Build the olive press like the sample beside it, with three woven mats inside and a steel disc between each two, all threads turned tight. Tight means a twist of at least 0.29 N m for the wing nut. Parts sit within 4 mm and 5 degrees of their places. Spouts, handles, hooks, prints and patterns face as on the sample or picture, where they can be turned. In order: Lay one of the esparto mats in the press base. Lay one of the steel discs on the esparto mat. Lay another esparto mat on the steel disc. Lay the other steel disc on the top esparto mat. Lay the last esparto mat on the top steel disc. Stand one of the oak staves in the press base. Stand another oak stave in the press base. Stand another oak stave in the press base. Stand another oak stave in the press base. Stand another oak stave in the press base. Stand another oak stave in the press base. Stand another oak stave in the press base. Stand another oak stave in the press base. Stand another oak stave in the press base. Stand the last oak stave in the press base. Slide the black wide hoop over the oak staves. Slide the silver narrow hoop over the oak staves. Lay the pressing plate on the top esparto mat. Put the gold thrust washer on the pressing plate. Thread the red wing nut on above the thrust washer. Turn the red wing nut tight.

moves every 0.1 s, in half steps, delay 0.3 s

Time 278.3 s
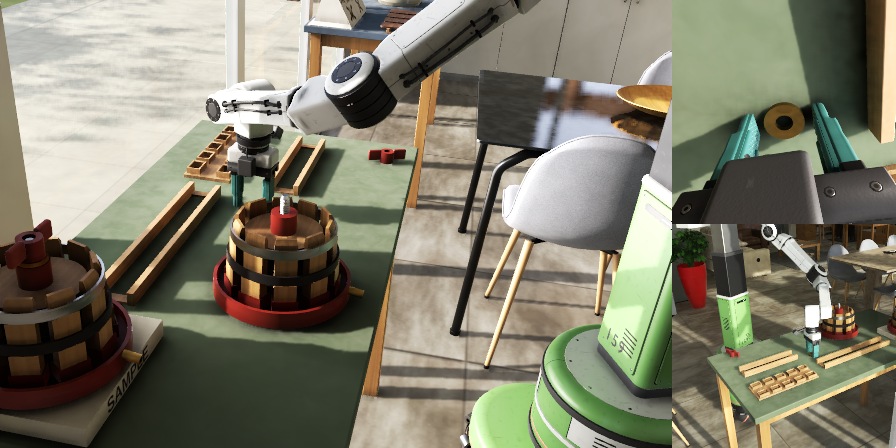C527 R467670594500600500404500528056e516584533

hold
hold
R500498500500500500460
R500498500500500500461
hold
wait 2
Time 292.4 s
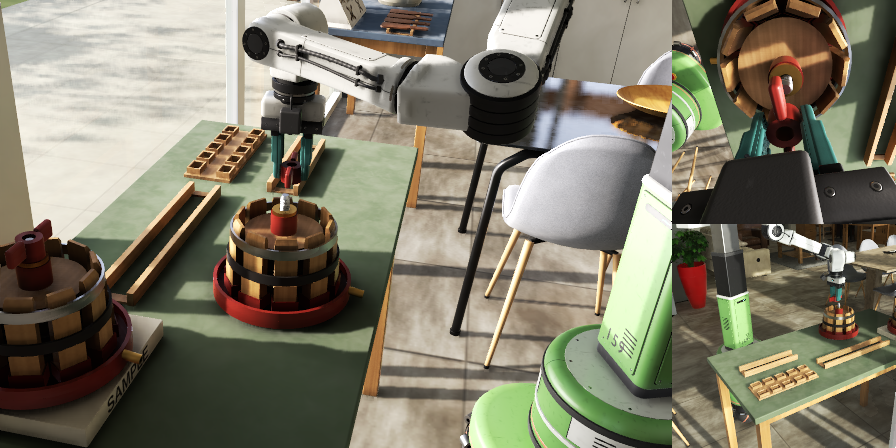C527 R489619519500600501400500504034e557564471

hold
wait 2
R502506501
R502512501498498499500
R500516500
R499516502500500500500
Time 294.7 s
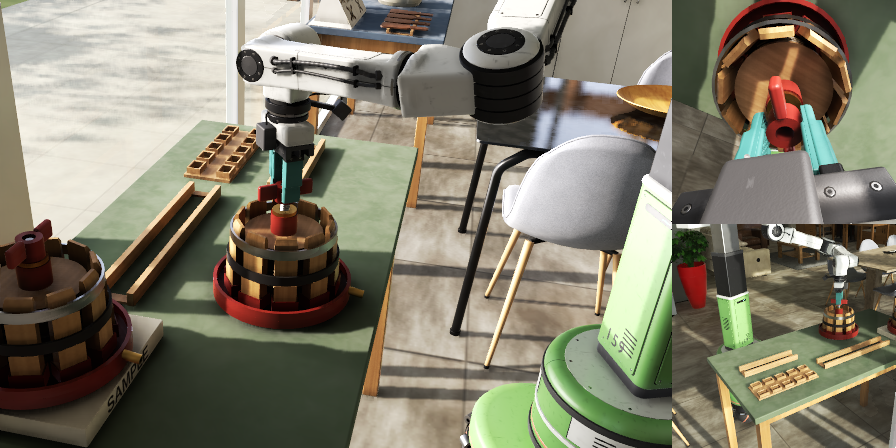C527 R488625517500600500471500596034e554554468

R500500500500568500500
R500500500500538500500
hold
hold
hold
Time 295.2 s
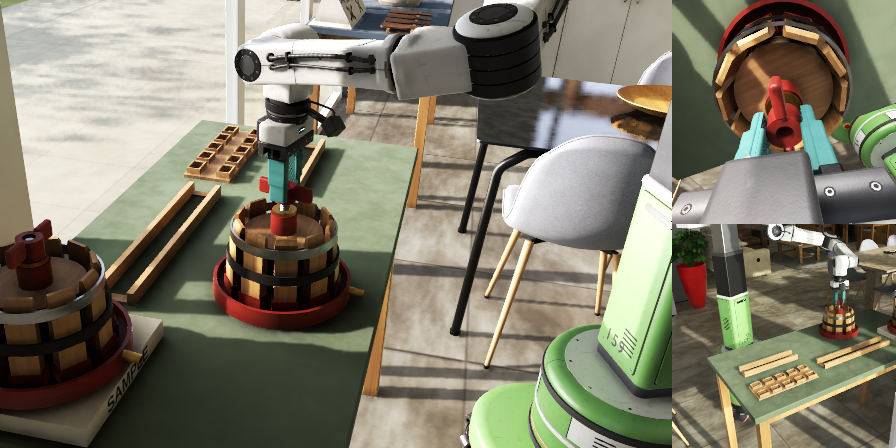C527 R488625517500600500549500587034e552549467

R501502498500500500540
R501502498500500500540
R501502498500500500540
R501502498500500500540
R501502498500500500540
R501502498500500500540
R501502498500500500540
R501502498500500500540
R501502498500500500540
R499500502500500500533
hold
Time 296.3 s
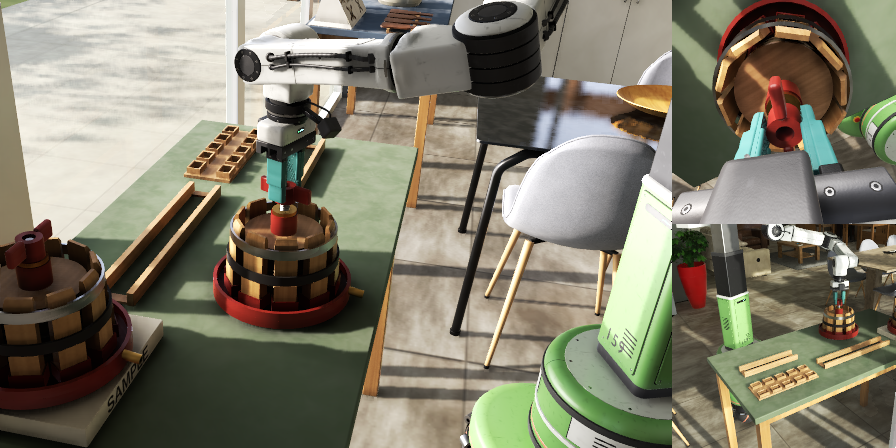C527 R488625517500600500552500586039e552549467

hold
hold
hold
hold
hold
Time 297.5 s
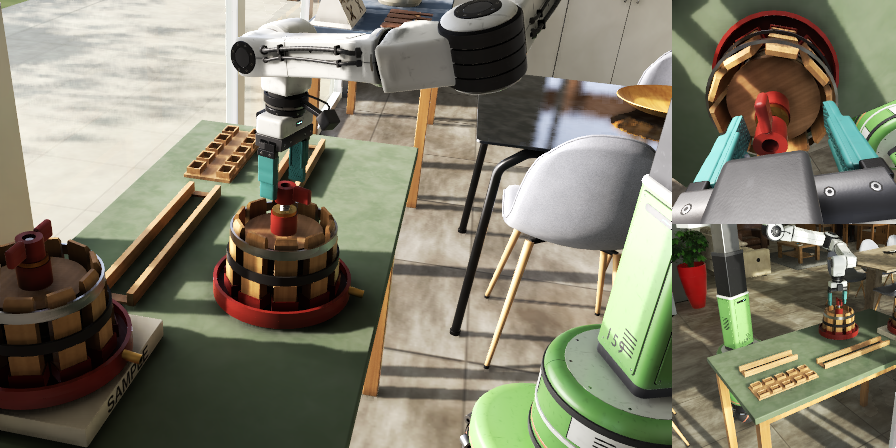C527 R486624525500600500546500589082e544550471

R568500524500476500500
R566502479501476498500
R548502445501476498500e571498465
R511502426500474500500e560490470
R472500422500476500500e534486482
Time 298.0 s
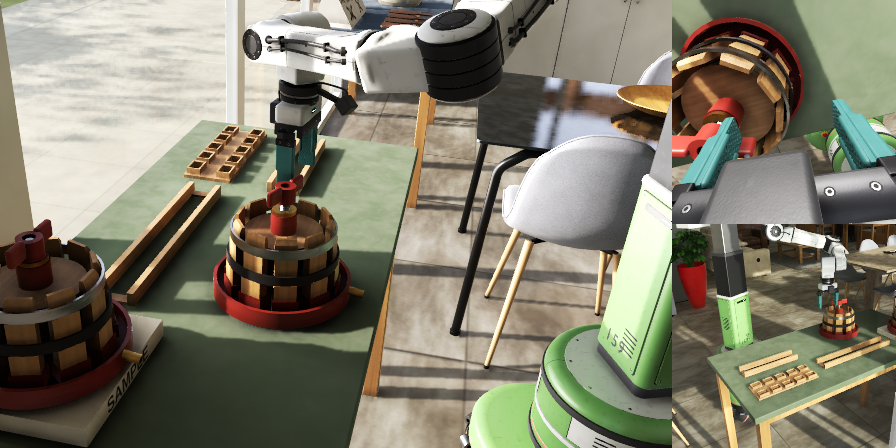C527 R495625537500600500527500596094e547554471

R434502440500476500500
R413500469500476500500
R409500514500476500500
R423500548499476502500
R458502575499476502500e434512542
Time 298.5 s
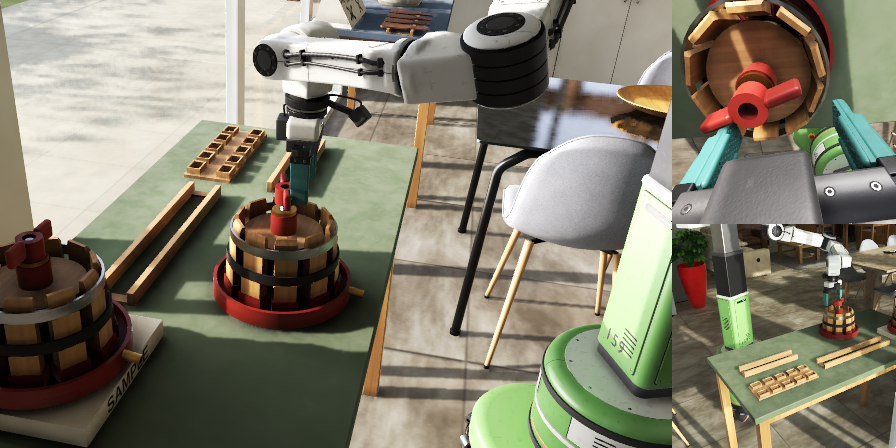C527 R490625521500600500505500600094e551553469

R495502580499476502500e455512532
R535500566500476500500e488516514
R563500539500476500500e520518494
R572500497500476500500e551512474
R564500458500476500500e569504461
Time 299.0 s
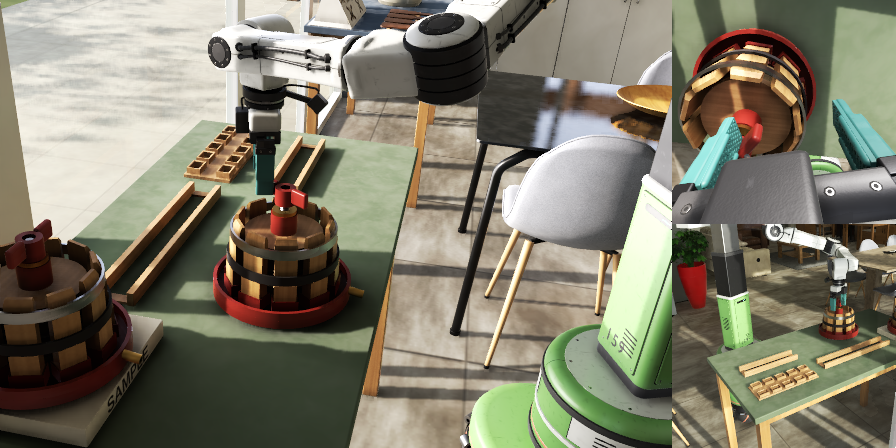C527 R479626535500600500482500598094e538556477

R531500427500476500500e569496461
R496502416501476498500e551494474
R455502423501474498500e514496493
R425502443500474500500e473496511
R409500485500476500500e441498528
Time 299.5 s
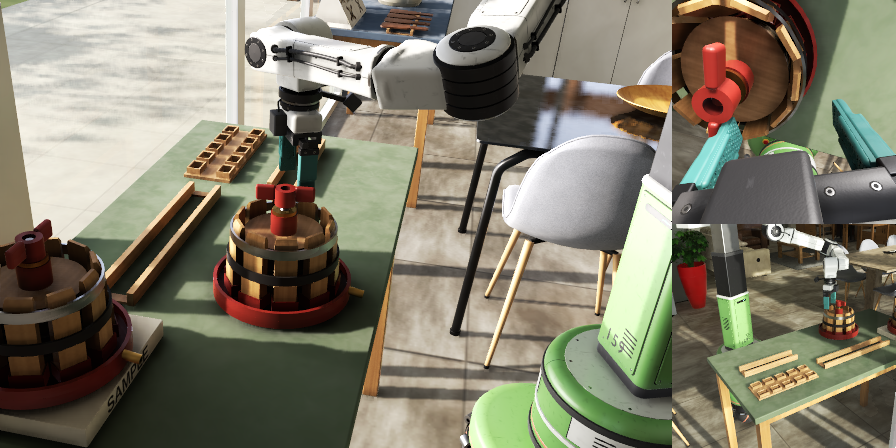C527 R492626528500600500462500592094e552557470

R415500523499476502500
R443500558499476502500
R473500573499478502500
R516500570500478500500
R550500552500476500500e509514501
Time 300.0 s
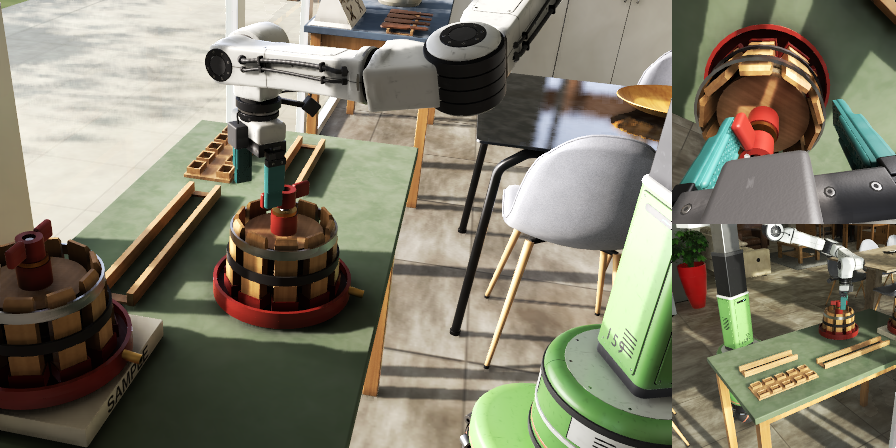C527 R473626522500600500441500581094e540558477

R571500513500474500500e541512477
R574502475500476500500e565510464
R554502437500476500500e574504460
R525502416500476500500e565496466
R482502411500474500500
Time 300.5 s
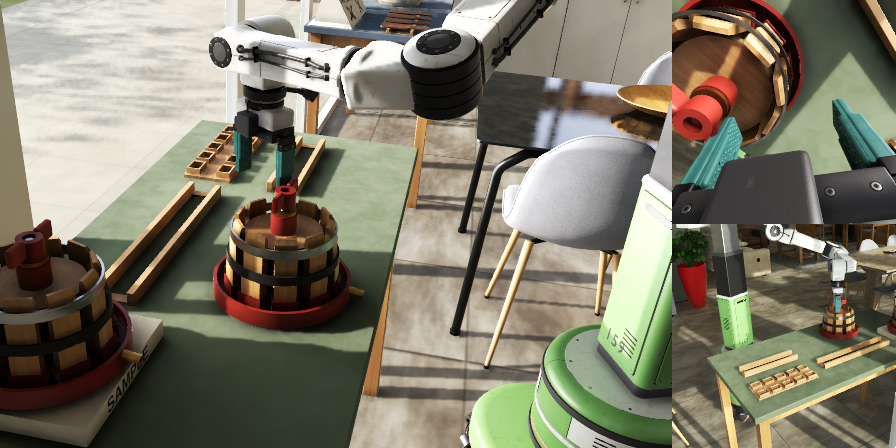C527 R482627533500600500425500567094e544561476

R445502423499476497500
R419500459499476497500
R414500496500476500500
R431500536499476502500e433498537
R456500562499476502500e444500535
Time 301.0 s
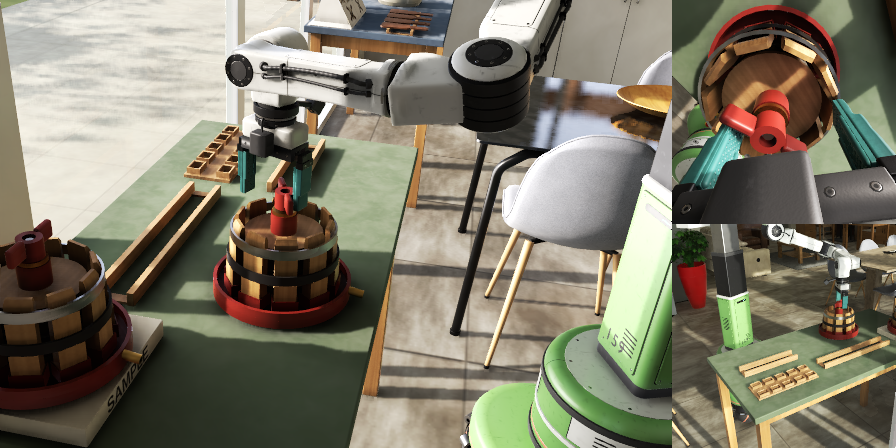C527 R479627514501600500413500549094e548561473

R498500573499476502500
R536500562499476502500
R567500530500476500500
R579500497500476500500
R568500466500478500500e567508468
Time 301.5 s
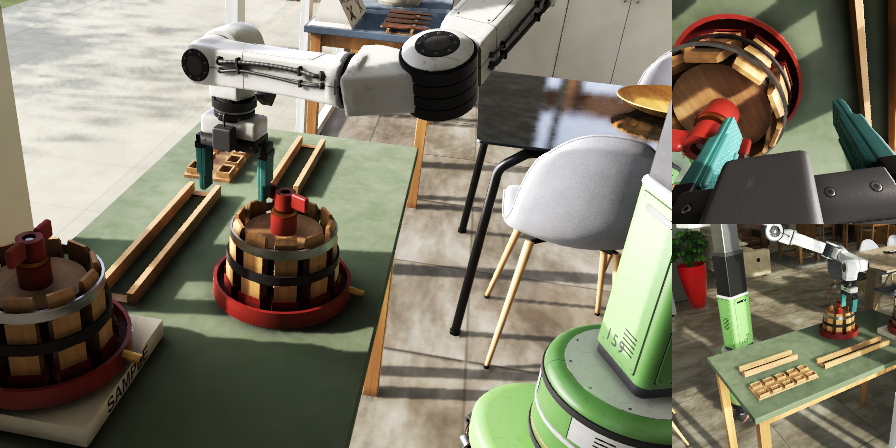C527 R469627525500600500404500528094e538563480

R546500452500482500500e559498469
R524502449501486498500
R510502459501490498472
R514500476
R524498489
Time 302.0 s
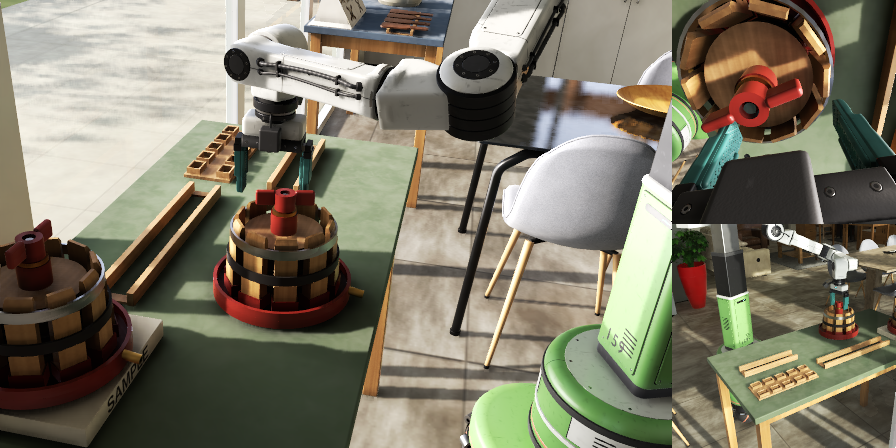C527 R484628521499600500400499510094e553565473

R521498497
R509500501
hold
R501500503500500500483
R500498500
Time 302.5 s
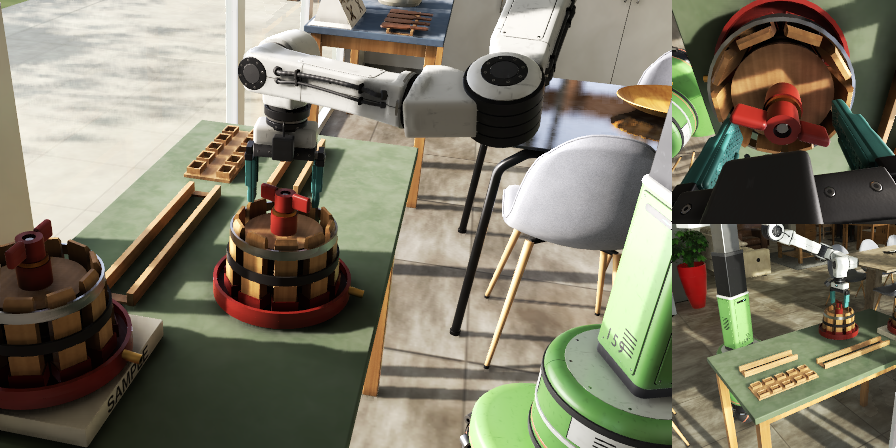C527 R488628516500600500400500506084e558566472

hold
hold
R500500500500516500500
R500500500500532500500
R498500499500538500500
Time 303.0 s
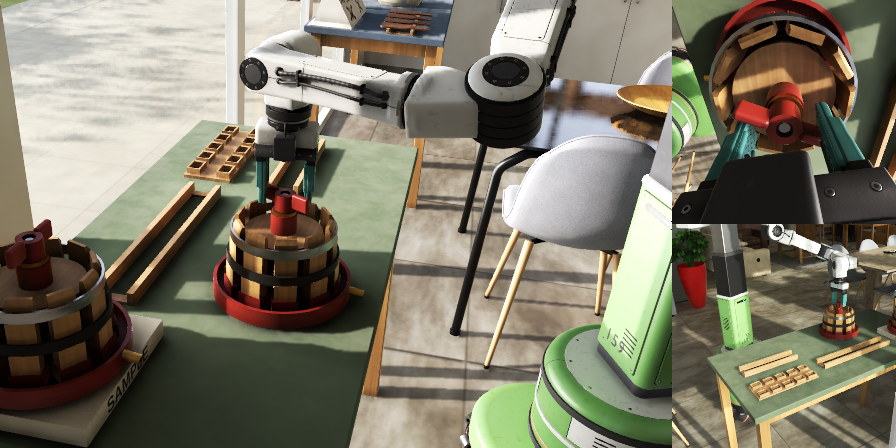C527 R488628517500600500400500506062e558566472

R498500499500538500500e493480493
R500498500500538500500
R500498500500540500500
R501498498500540500500
R501500498500538500500
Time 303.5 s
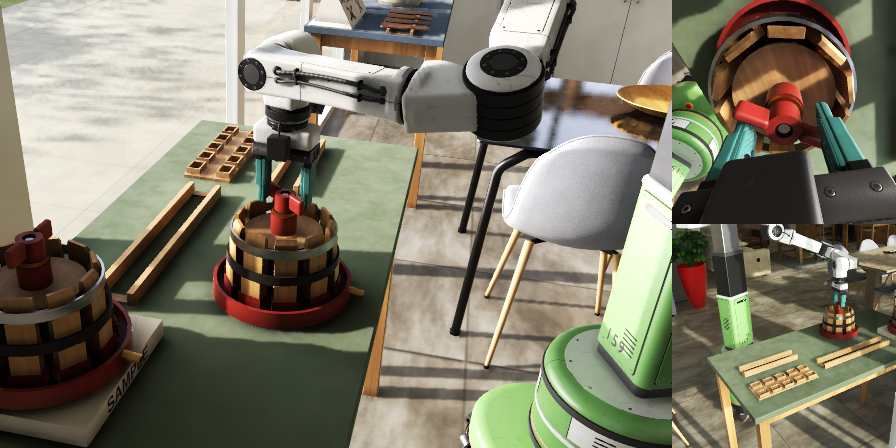C527 R488628517500600500407500537062e556562470

R500500500500538500500
R500500500500536500500
R500498500500530500500
R500498500500524500500e495486497
R500500500500520500500
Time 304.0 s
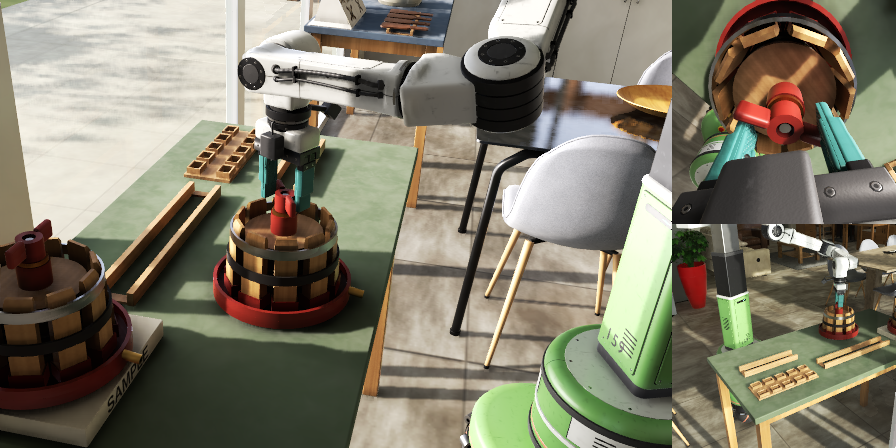C527 R488628516500600500425500567062e556559470

R500500500500518500500
R499500502500518500500
R499498502500520500500
R500498500500520500500
R500498500500518500500
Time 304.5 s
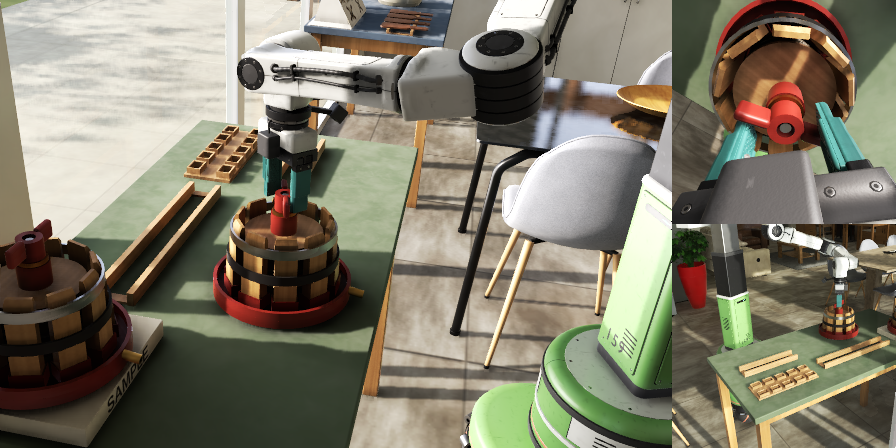C527 R488628516500600500439500580062e555557469

R500500500500518500500
R500500500500520500500
R500500500500520500500
R500500500500520500500
R500500500500520500500e494488498
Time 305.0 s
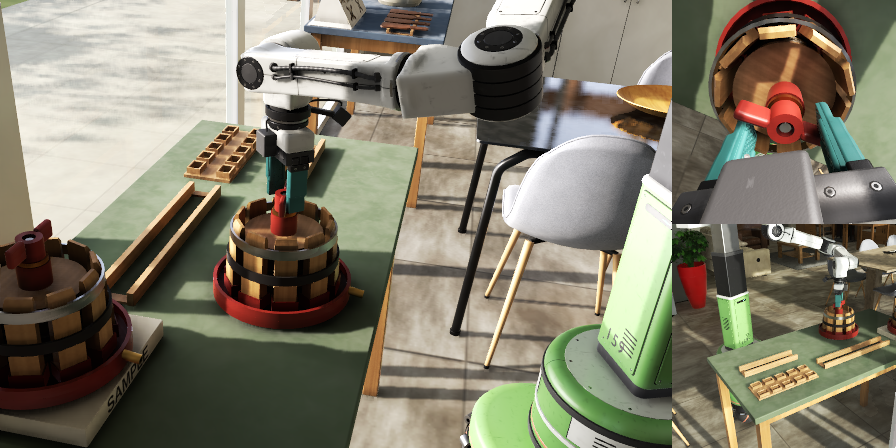C527 R488628516500600500454500589062e554556469

R500500500500520500500
R500500500500500500500
hold
hold
hold
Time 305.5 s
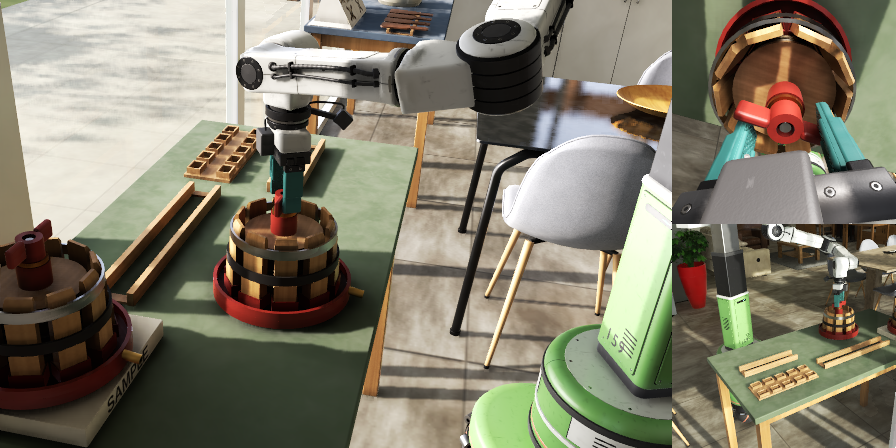C527 R488628516500600500465500594062e554554468

hold
R500484500
R502470501
R503454507499498502500
R508448517498494503532
R517456543494482513500
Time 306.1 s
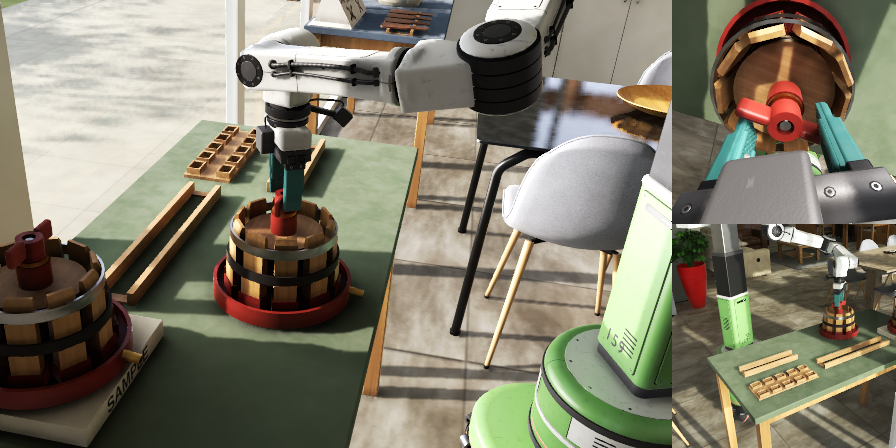C527 R488625516500600500463500593062e554553468

R528472571488468521500
R534490590481456528500
R538506595476448532500
R539526593472444535500
R539540586469444532500e389556599
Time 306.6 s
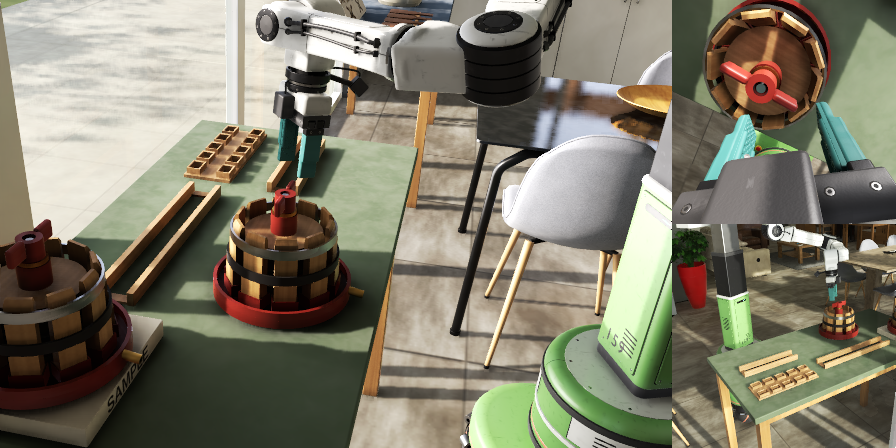C527 R493616530487599490445501583073e550553469

R536552572468448527500e377534613
R530554556470454521500e387518617
R520544535478466515500e421510594
R510528521487480508500e456506560
R506514509493490503500e482504527
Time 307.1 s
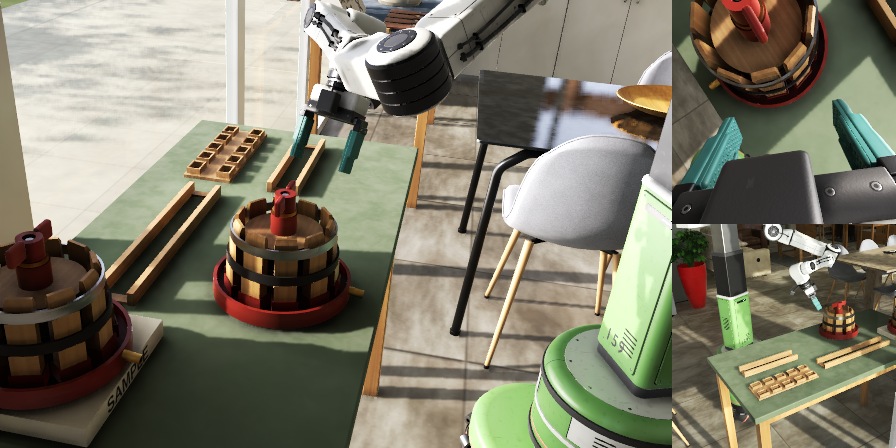C527 R503627550475586455413500549094e523564494

hold
hold
hold
hold
hold
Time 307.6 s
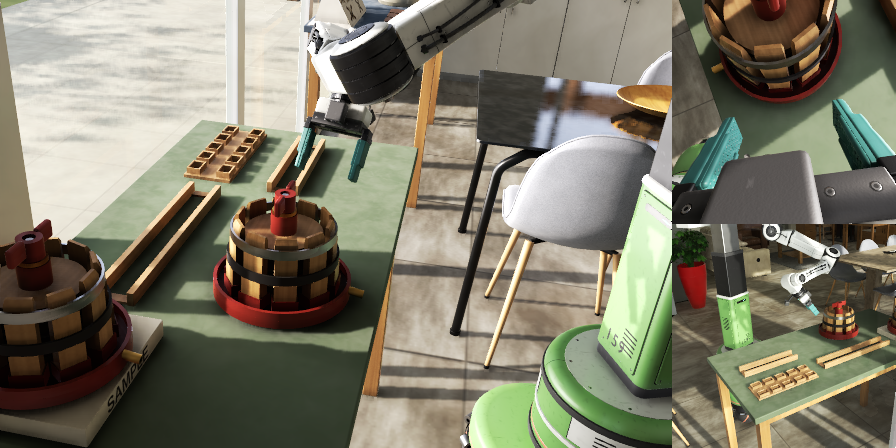C527 R504631553477582447408500540094e517565502

hold
hold
hold
hold
hold
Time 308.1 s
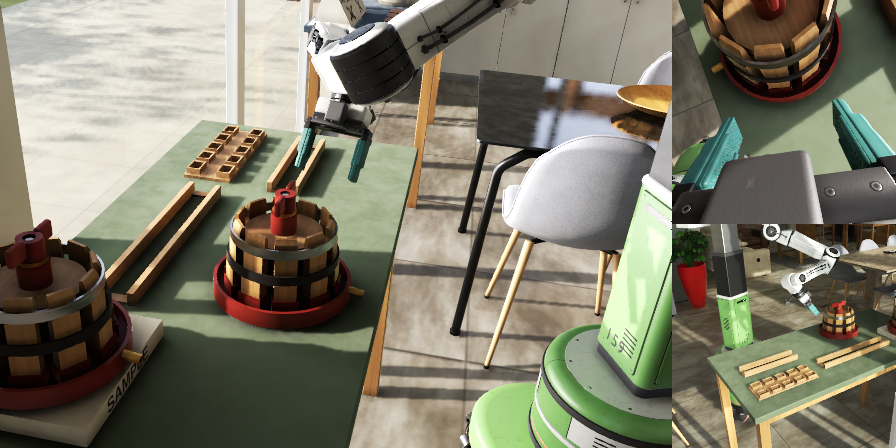C527 R504631553477582447409500540094e517565502

hold
hold
hold
hold
hold
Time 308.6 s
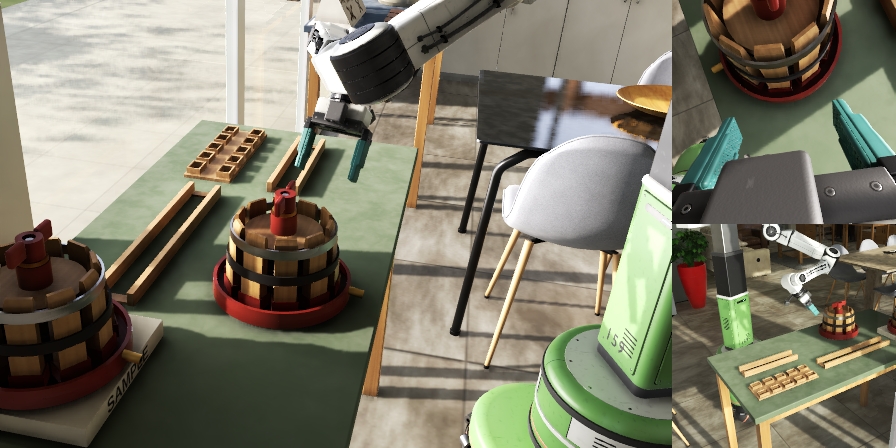C527 R504631553477582447409500540094e517565502

done
